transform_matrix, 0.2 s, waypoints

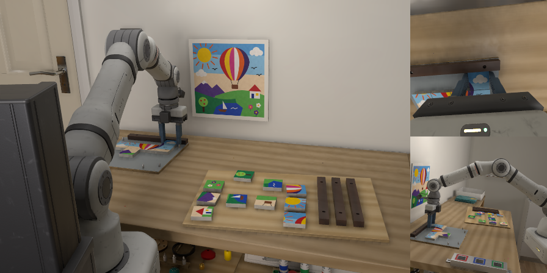R 753 -62 27, 0 1 -100, -26 -97 -1, 47. Base. Camera -669 -313 561, 94 9 -34, 8 -100 -4
matrix: 0.967 -0.255 -0.002 0.753 -0.255 -0.967 0.007 -0.062 -0.004 -0.006 -1.000 0.027; gripper: 0.047
base: 0.000 0.000 0.000

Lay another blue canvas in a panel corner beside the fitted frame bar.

matrix: 0.967 -0.255 -0.002 0.753 -0.255 -0.967 0.007 -0.062 -0.004 -0.006 -1.000 0.026; gripper: 0.057
